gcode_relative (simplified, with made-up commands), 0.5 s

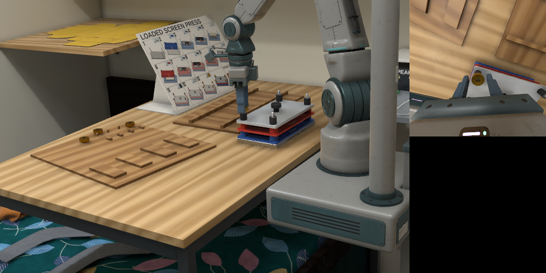R 424 -90 947, 0 -1 -100, 38 -92 0, 41. Base. Camera -539 1342 1461, 58 -75 -33, -80 -59 -7

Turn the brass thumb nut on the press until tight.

G91 G1 X0.1 Y-0.4 Z0.1 A0.3 B0.2 C56.3 S41.1
